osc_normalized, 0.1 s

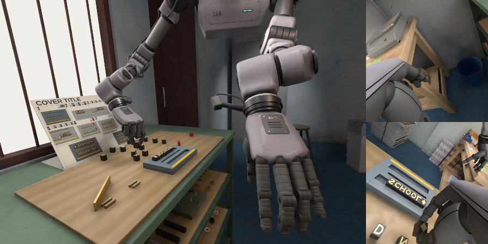R 297 -385 93, 0 -1 -100, 44 90 -1, 6, tips 14 32 124, 22 60 125, 5 44 64, -12 41 57, -27 39 52. L 622 -39 105, 0 0 -100, -100 0 0, 96, tips 15 12 123, 26 -105 124, 5 -106 125, -16 -106 122, -40 -102 103. Base. Camera 890 -128 292, -97 -12 -21, -12 99 -5

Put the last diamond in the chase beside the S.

[-0.081, 0.133, -0.003, -0.005, 0.000, -0.024, 1.00, 0.000, 0.000, 0.000, 0.000, 0.000, 0.000, 0.000, 0.000, 0.000, 0.000, 0.000, 0.000, 0.000, 0.000, 0.000, 0.000, 0.000, 0.000, 0.000, 0.000, 0.000, -1.00, 0.000, 0.000, 0.000, 0.000, 0.000, 0.000, 0.000, 0.000, 0.000, 0.000, 0.000, 0.000, 0.000, 0.000, 0.000, 0.000, 0.000, 0.000]
